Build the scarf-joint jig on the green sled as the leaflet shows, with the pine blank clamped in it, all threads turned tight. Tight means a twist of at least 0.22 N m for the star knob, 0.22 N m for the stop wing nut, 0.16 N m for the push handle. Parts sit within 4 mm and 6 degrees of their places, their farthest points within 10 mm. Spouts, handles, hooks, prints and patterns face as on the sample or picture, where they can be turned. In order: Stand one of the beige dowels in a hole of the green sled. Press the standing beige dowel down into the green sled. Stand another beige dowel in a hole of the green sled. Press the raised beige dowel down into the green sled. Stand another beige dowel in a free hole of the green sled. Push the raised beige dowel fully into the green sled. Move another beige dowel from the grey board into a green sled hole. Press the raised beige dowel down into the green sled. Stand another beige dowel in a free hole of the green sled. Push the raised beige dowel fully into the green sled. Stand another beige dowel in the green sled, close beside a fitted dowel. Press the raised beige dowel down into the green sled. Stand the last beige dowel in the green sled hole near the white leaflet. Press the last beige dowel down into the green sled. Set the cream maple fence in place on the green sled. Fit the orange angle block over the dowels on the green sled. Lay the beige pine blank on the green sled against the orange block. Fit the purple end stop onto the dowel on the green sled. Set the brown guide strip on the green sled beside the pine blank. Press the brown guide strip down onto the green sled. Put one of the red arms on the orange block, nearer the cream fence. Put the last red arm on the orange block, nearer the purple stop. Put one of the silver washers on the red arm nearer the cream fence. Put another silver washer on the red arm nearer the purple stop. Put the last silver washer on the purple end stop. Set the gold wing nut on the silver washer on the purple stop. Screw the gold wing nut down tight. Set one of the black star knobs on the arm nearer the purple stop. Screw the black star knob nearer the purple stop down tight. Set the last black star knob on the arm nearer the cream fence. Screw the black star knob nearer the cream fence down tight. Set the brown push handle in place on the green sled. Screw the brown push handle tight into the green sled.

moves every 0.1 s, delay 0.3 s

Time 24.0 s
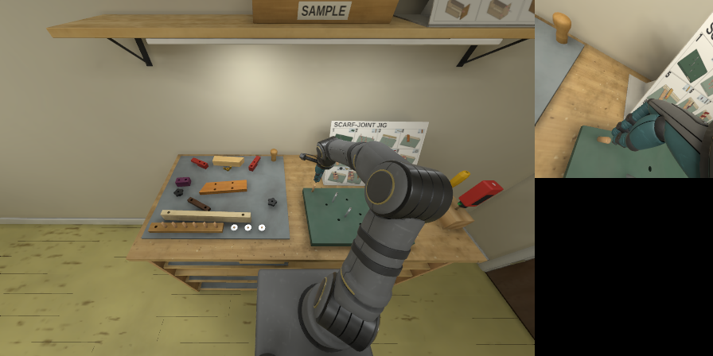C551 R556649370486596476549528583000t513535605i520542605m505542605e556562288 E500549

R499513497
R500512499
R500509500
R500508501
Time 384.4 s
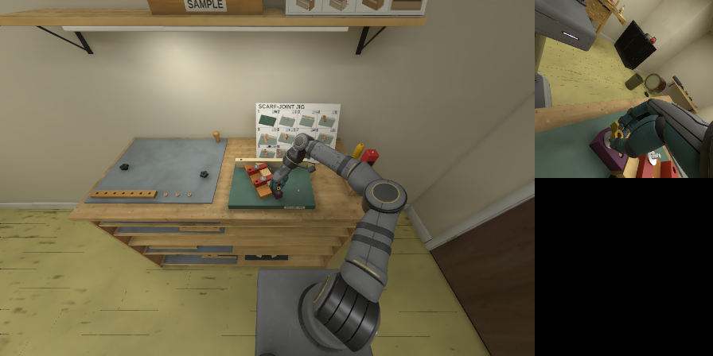C551 R515653362499600502413500451010t513528605i520551605m505550605e576600309 E500549

R500500500
R500502500499500499500
R500503500
R500503500
R500503500
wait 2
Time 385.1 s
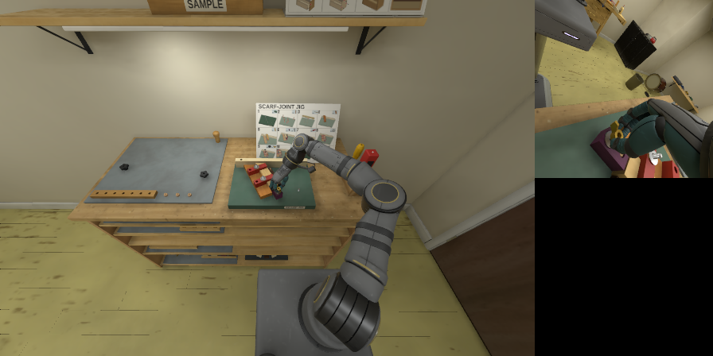C551 R515654362499600502413500451010t513528605i520551605m505550605e575600309 E500549

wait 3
Rt500504499i499498499m500498499
Rt500501500i500500501m500499500
Rt500499500i500501500m500501500
Rt500498500i500502500m500502500
Rt500498500m500503500
Rt500497500i500503500m500503500
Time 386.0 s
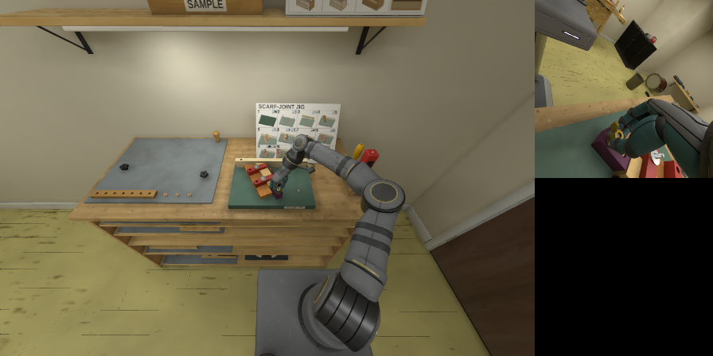C551 R515655362500600501413500451012t513526605i520552606m505551605e575600310 E500549

Rt500492500i500508500m500509500
Rt500487500i500514500m500514500
Rt500487500i500513500m500514500
Ri500509500
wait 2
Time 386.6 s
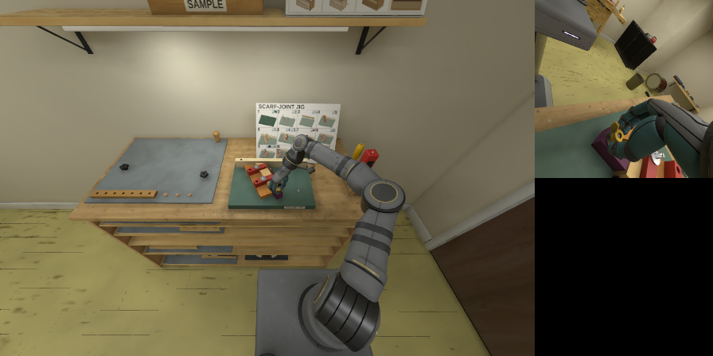C551 R515655362500600501413500451028t512519605i520559605m505559605e575600310 E500549

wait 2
R500498499499500500500
R500495496
R499494489498500500500
R497495480
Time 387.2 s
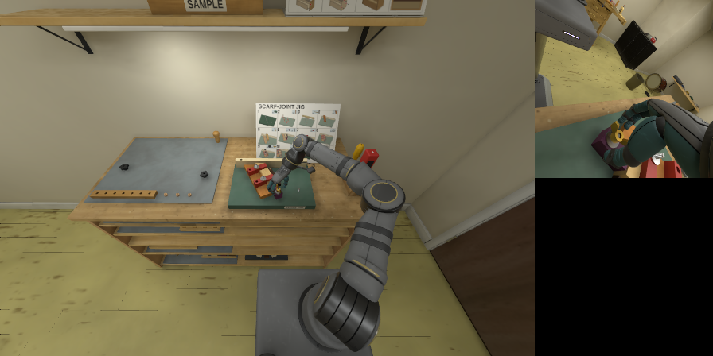C551 R515655362500600501413500451046t512510605i520568605m505568605e575600310 E500549

R496497478
R497499483
hold
hold
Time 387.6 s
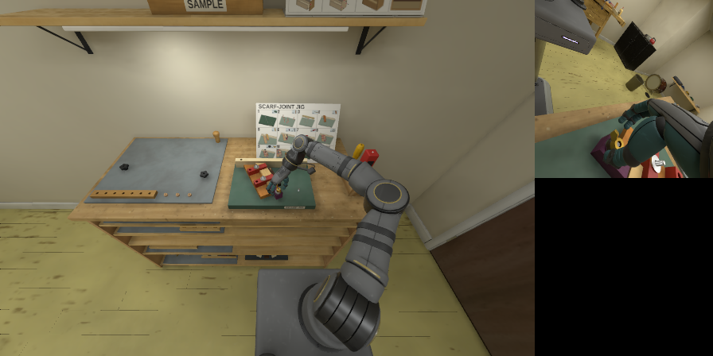C551 R514653358500600500413500451046t512510605i520568605m505568605e576599308 E500549

hold
hold
R492499494
R483499490
R474499492500501500500
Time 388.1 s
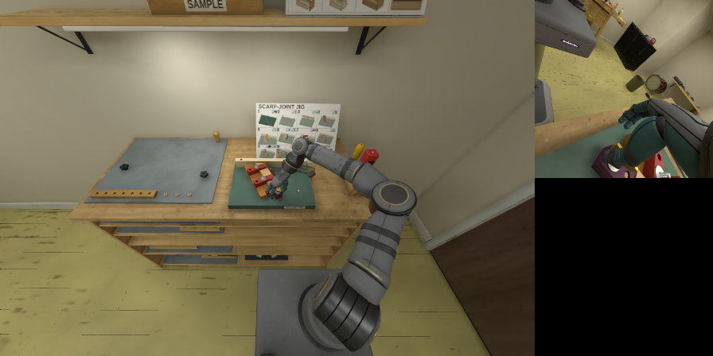C551 R513653355500600500413500451046t512510605i520568605m505568605e578597306 E500549

R470500500500502500500e487502509
R473500512500503500500
R480500522500504500500t500504499
R494500528500504500500
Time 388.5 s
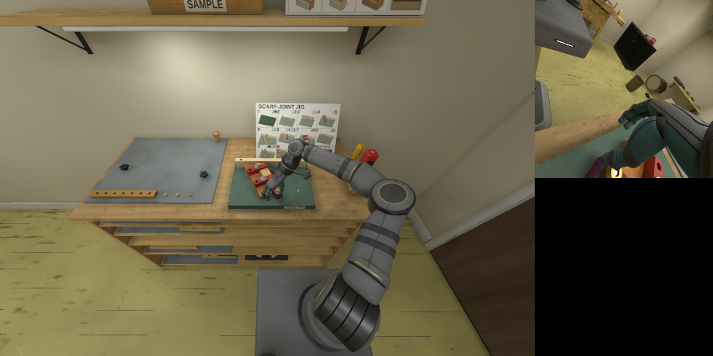C551 R508653353500600500413500451048t513507605i520568605m505568605e577597307 E500549

R506500529501504500500t498504499
R519500523501504500500t497501500
R526500514501503500500t496499500
R529501500500503500500t496497500
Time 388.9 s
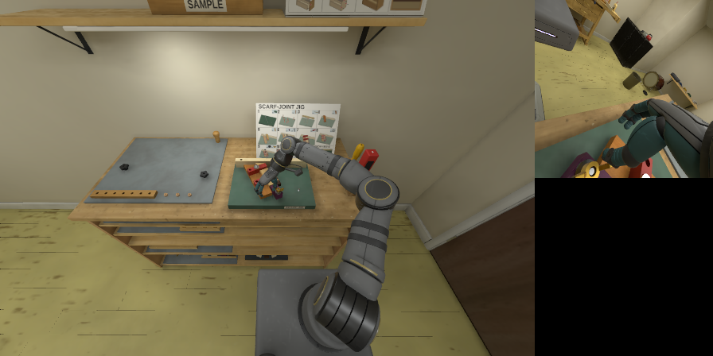C551 R503653359500600499411500455044t515512604i520568605m505568605e572598311 E500549

R526501488500503500500t497495500
R517500478500504500500t499494500
R505499473500504500500t501494501
R492499474500504500500t503495501e514492487
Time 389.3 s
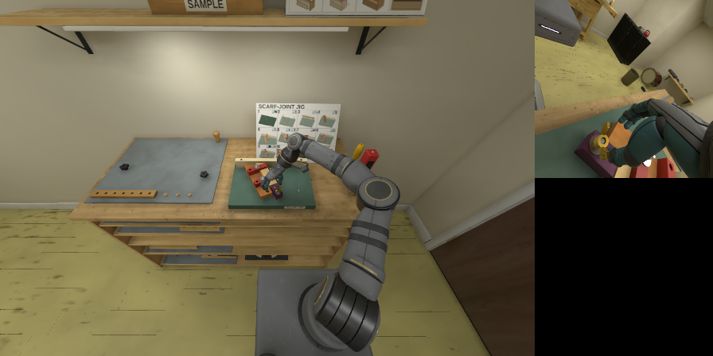C551 R510653363500600500409500458042t511514604i520568605m505568605e573599311 E500549

R481500479499504500500t504498501
R473500491499504500500t505501500
R470500502499504500500t505503500
R475500516500504500500t504505500
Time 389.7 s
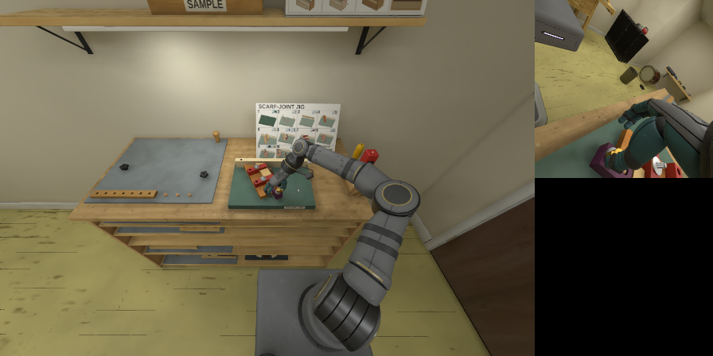C551 R511653355500600500407500462050t508506604i520568605m505568605e579596305 E500549

R484500525t502507500
R498500529500504501500t500508500
R511500528t497507500
R522500520500504500500
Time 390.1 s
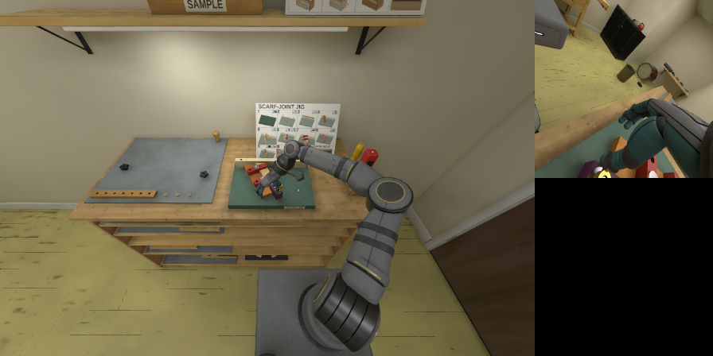C551 R503654356501600499406500466051t516505604i520568605m505568605e576596308 E500549

R528501510501504500500t494501500
R528501496501504500500t495498500
R524501484500504500500t496495500
R514500475500503500500t498494500e524494481
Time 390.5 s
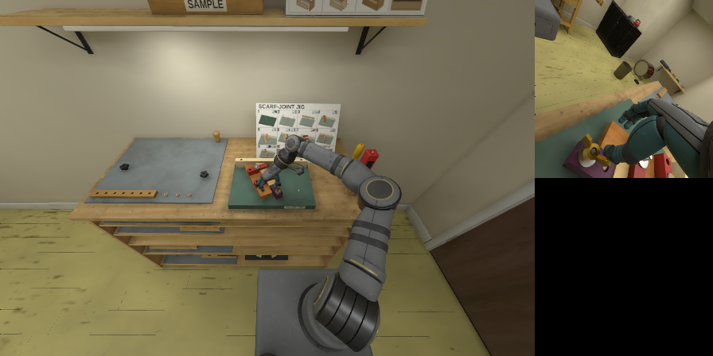C551 R506653364500600499405500470040t516516604i520568605m505568605e573598311 E500549

R502500472500503500500t501493500e519493483
R488500475500503500500t503494500
R478500483500504500500t505496501
R472500495499504500500t505499501
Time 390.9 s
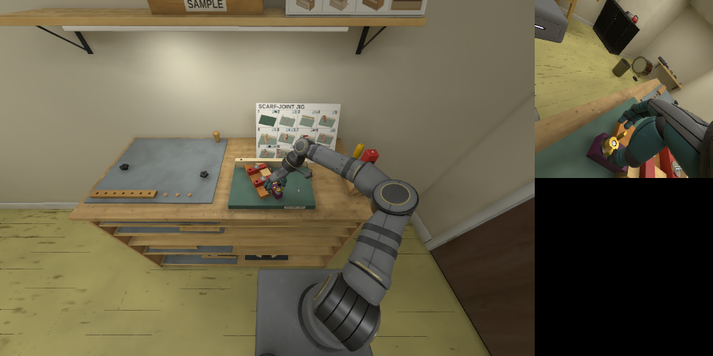C551 R512654360500600500403500474043t508513604i520568605m505568605e579596306 E500549

R471499507500504500500t505502501
R478500520500504500500t504506500
R488500528500504500500t502508500
R503500529500504500500t499508500
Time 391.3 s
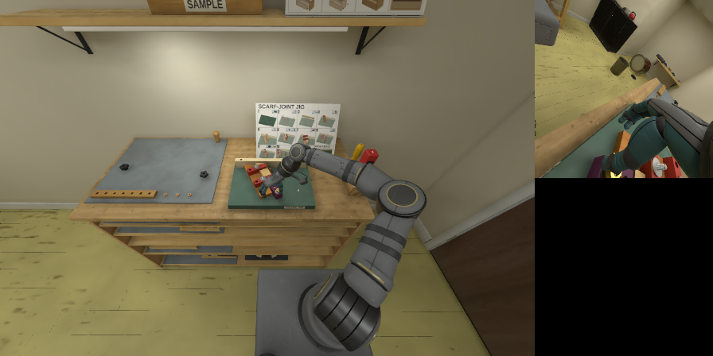C551 R506654355500600500403500478053t512503604i520568605m505568605e580594304 E500549

R515500526500504500500t497507500
R525500516500504500500t495504500
R530500505t494501500
R528501492500503500500t495498500
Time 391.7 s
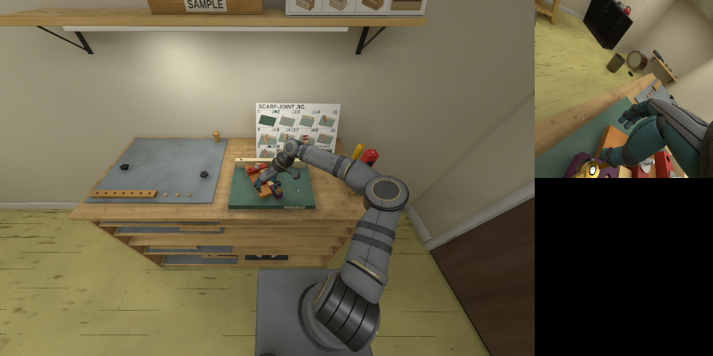C551 R503654363500600500402500482045t518511605i520568605m505568605e574595309 E500549

R522501481500503500500t496495500
R509500474500504500500t499494500
R496500472500504500500t501493500
R484500477500504501500t503494500
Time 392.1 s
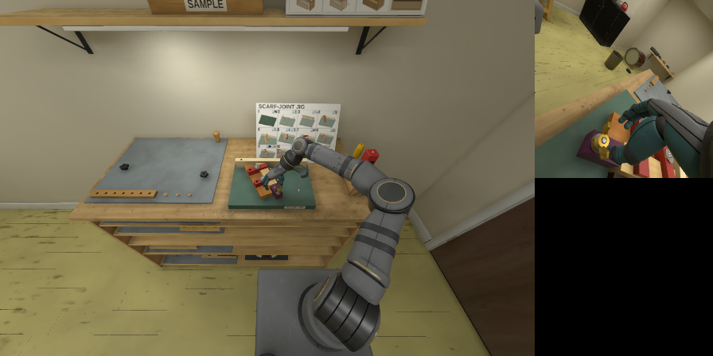C551 R511654364500600500401500486040t511516604i520568605m505568605e577596307 E500549

R475500486500504501500t504496500
R471500500500504501500t505500500e488499509
R472499512500504500500t505502500e483505516
R482500523500504500500t504505500e482507517
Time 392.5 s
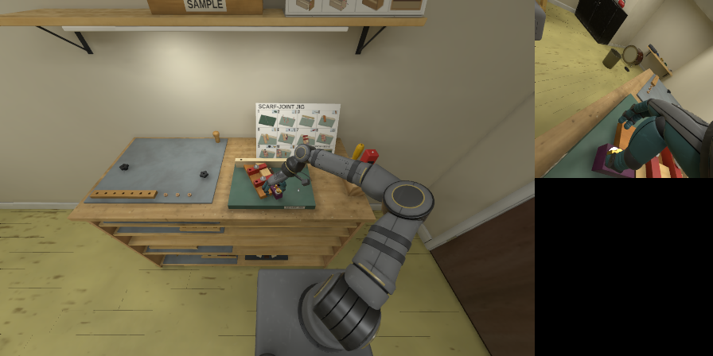C551 R510654357500600500401500490049t509507604i520568605m505568605e582592301 E500549

R494500529500504500500t502506500e484509516
R508500529500504500500t499507500
R520500524t497506500
R527500512501503500500t495505500
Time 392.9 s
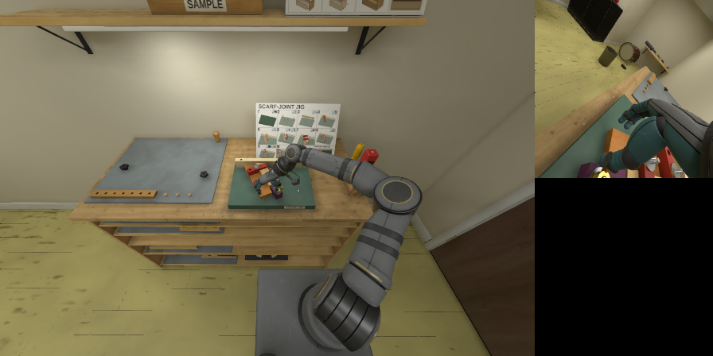C551 R502654360500600500400500494051t516505604i520568605m505568605e577592305 E500549

R530501500500503500500t493502500
R526501487500504500500t494499500
R519501478500504500500t496496501
R505500473500504500500t498494501
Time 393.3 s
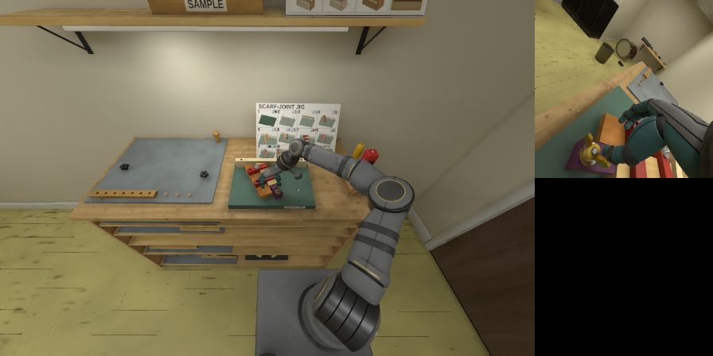C551 R507654366500600500400500498041t516515604i520568605m505568605e576594307 E500549

R495500474500503500500t500494501
R497499486t503495500
R505499498t505497500
R511499507500501500500t506499500
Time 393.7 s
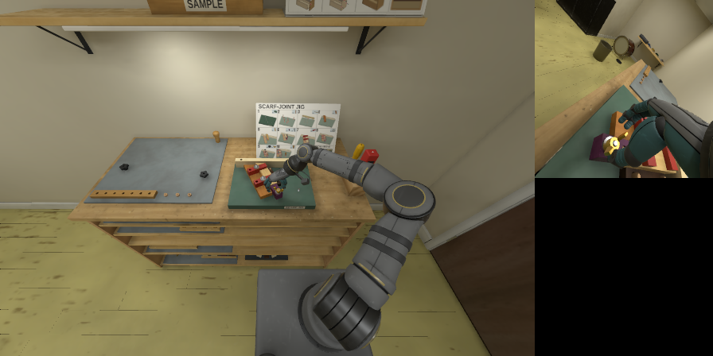C551 R512654360500600500400500502044t508512604i520568605m505568605e582591301 E500549

R512499510t505501500
R509499507t502502500
Rt500502500
hold
